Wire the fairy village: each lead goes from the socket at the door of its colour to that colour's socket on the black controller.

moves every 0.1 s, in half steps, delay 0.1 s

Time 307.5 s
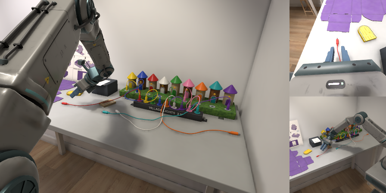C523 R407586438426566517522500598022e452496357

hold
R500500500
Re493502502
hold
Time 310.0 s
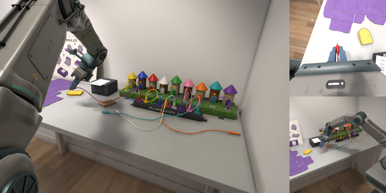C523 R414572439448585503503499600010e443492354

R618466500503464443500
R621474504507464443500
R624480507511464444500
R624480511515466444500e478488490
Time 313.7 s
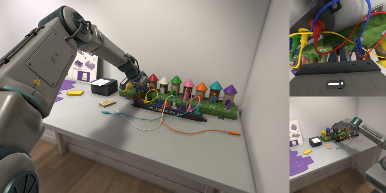C523 R503585463549576543433501574010e445506362

hold
hold
hold
R492490493
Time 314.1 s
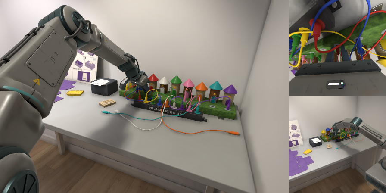C523 R503584463549576543433501574022e445506362

R480472479
R464446465497504503500
R452428447489510511500
R446426439482518523500
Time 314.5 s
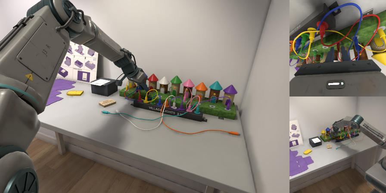C523 R496573455547580538436501577022e441497356

R451438438476526536500
R457452439471532542500
R461458440469534546500
R460458437473534548500
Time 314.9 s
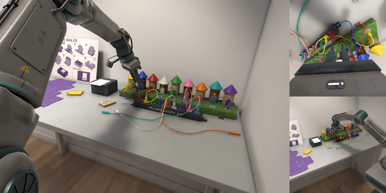C523 R488565445531594517451500587022e446489352

R459460435477534549500
R459466433481534550500
R458472432482534553500
R456486432485534554500
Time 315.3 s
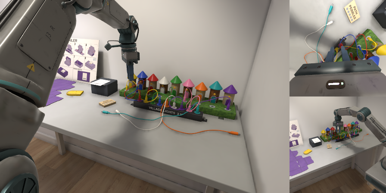C523 R479557430495600499476500597022e454484348

R455502433488534553500
R455522440492534555500
R458540454494534554500
R465554469498534555500
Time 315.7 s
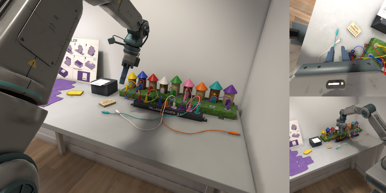C523 R471561420463593499496499600022e461478343

R469562481501534554500
R474568490505534553500
R475576497508532552500
R478580500508526541500
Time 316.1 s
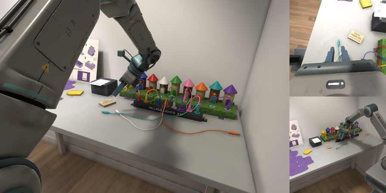C523 R465575417433573514519499598022e472482343

R485582501506516524500e530542527
R489562500503506510500
R494534500
R499510502
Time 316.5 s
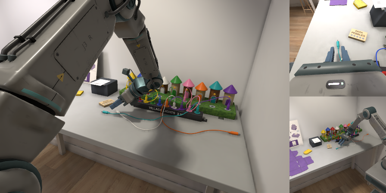C523 R462588417426565520526500597022e477489348

hold
hold
R483508504
R469518507
R457530511
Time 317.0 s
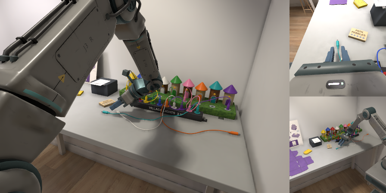C523 R459589418427565520526499597022e475490349

R460534510
R471530508
R483522504500498500500
R496514500
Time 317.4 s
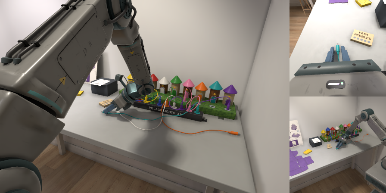C523 R453595420427565520526499597022e474493352

R500506500500500500478
hold
hold
hold
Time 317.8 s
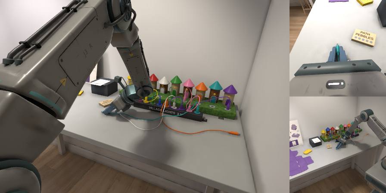C523 R453596420426565520525500597010e474493352

R502498501
R504474500
R513442499499500497500
R536412495499494491500
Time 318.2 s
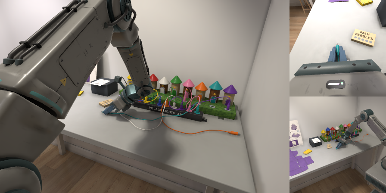C523 R454593420426565520526500597010e473490350

R564402490496488483500
R594410485494480470500
R614426482492474459500
R629444481495468451500
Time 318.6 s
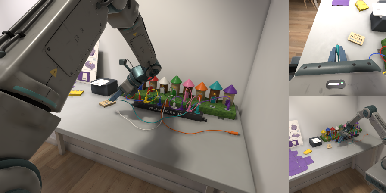C523 R468575417436576511516499599010e472482344

R639456483496466449500
R645466485499466448500
R649474487501466447500
R650480489506466446500e500506504
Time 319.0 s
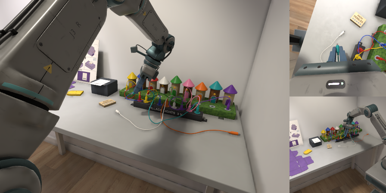C523 R496565414465594498493500600010e473482344

R651484492508466445500
R651488498512466447500
R653488503516466448500
R653490508519466450500
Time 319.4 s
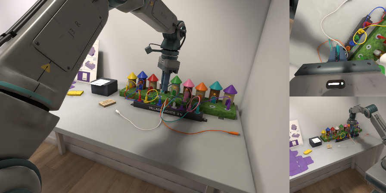C523 R526562412501600499471501596010e474483343

R654490512522466448500
R650492521524466449500
R649494531527466452500
R642506548530468456500
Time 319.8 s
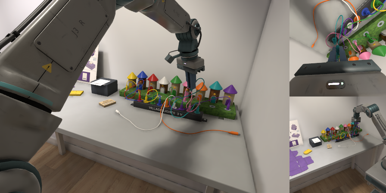C523 R556559415532593517449501586010e481483342

R630522558528470460500
R597558561523476468500
R565590553516484480500
R532598534510492491500
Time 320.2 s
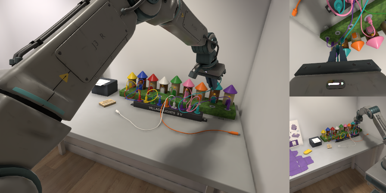C523 R579566426547579539434502575010e493494344

R512584518
R500550506
R499522502
hold
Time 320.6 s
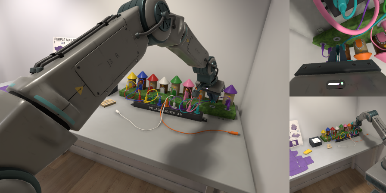C523 R581579430548577542433502574010e496500347

R499502497
hold
hold
hold
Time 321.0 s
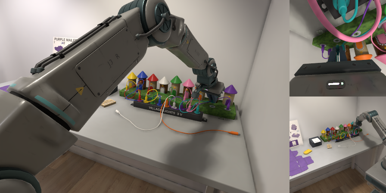C523 R581580429548577542433501574010e496500347

R500506500
R500514500501502498500
R500520500
R500520500
R500520500
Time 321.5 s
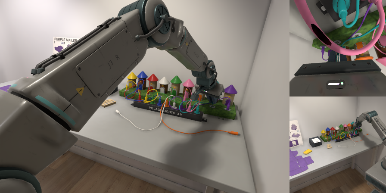C523 R581583429549576542433502575010e495502348

R499524497
R499534497
R498540499
R498534499
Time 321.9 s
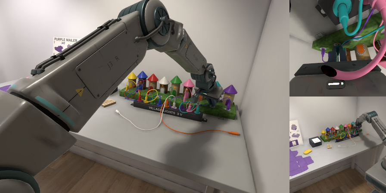C523 R581584429550575543433502574010e496502348

R498530499
R498510499
R500498500
R500494500
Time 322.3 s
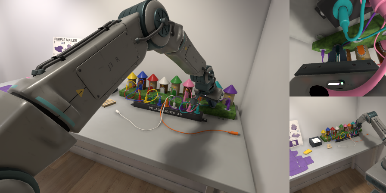C523 R581585429550575543433502575011e496503348

hold
hold
R500494500500500500511
hold
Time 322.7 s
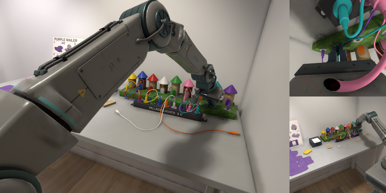C523 R581585429549577542433502574010e496503348

hold
hold
hold
hold
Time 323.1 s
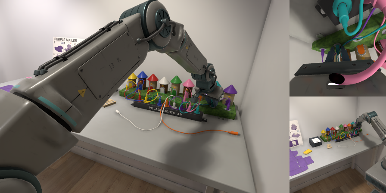C523 R582584429549576542433502574021e496503348

R490494492
R477472481
R456444464499504502500
R437420452496508505500
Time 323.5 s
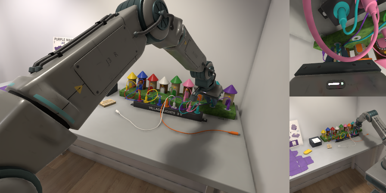C523 R576577424549577541434501576021e492495345

R419414449488518515500
R408418450482532525500
R402430454478542534500
R400440459476546540500
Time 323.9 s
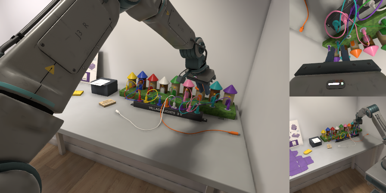C523 R558561415541588522452500588021e476482342

R398446465479548543500
R393452472483548545500
R387454476487548544500
R384456479491546546500
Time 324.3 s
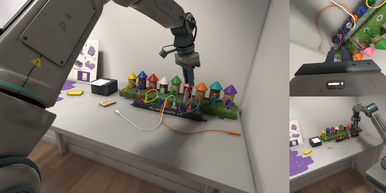C523 R536551409518598503483500599021e470479342

R382462484493546547500
R378468489497546548500
R376478493500548549500
R373488496505548549500
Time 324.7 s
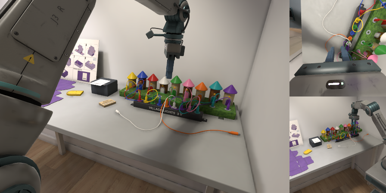C523 R515546408490600502511500599021e467475338

R376502499510548547500e474466468
R379516503512546546500
R388536506516546543500
R401554511520546542500
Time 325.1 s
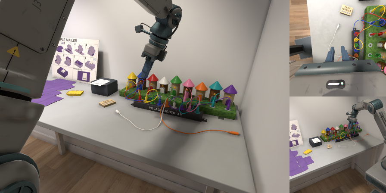C523 R492549408464591518543499591021e462468331

R417572515524548539500
R432584517526548538500
R450598519528544534500
R463614518528540528500
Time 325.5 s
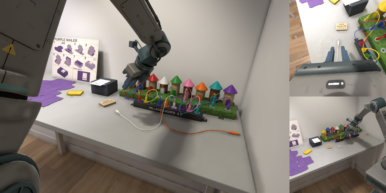C523 R477566412452574547569499572021e464467329

R476616517521530519500
R485604511512516509500e519550557
R493572508
R497538503
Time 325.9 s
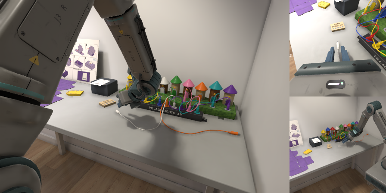C523 R473586414453565560578499562021e468476339

hold
R500500500
hold
hold
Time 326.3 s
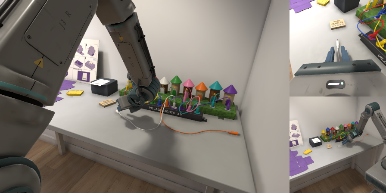C523 R473587414453565560578499562021e469477340

hold
R489508513
R479518526
R469530535
R472534534
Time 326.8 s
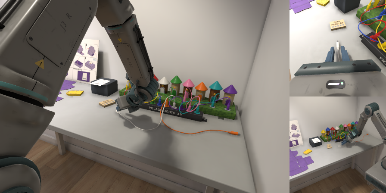C523 R470590418453565560578499562021e468480343

R481530523
R491524512
R499514504
R500506500500500500478
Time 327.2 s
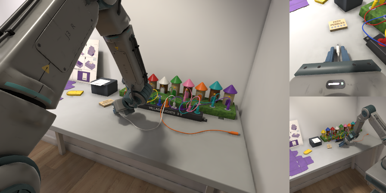C523 R467595422453565560578499562021e467484346

hold
hold
hold
R502496501
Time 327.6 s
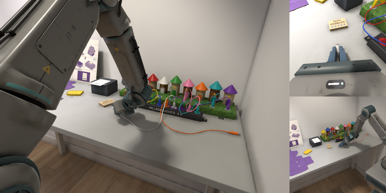C523 R467595422453564560578499562010e467484346

R502474501
R504444501498496499500
R507418498490484492500
R515410499481472482500
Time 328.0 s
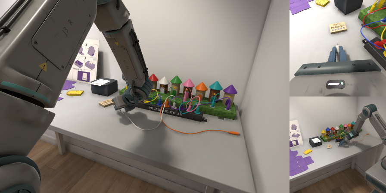C523 R467586422452567557576499565010e466478342

R523418500476462474500e464476482
R530436501474458468500
R535450503472456466500
R543456506476456463500
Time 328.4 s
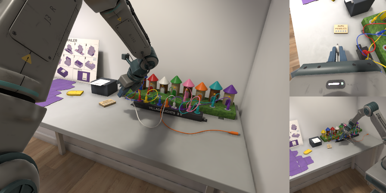C523 R473572422455584530555499584010e460476341

R550460509478456462500
R555464513483456461500
R559472519486456458500
R563476524491454458500
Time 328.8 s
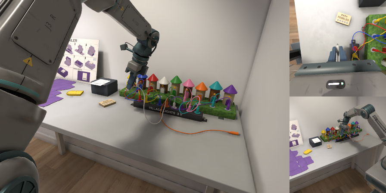C523 R484564425475597507527500596010e458482346

R564480529493454457500
R567484532495456457500
R565488536499456457500
R564490540504456456500
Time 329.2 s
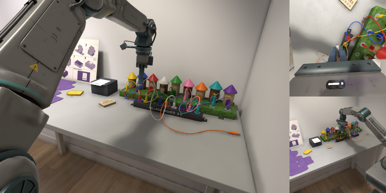C523 R497561431504600500496501600010e457489352

R562492545508456458500
R558492550510456457500
R556498556512456457500
R551502558516456459500
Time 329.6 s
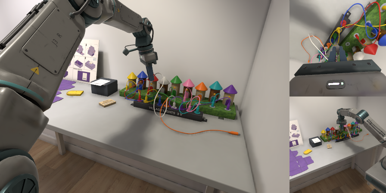C523 R509559441531594510465501594010e454493355

R546514558520456460500
R540528558523456464500
R531556553523460468500
R523580545520468476500
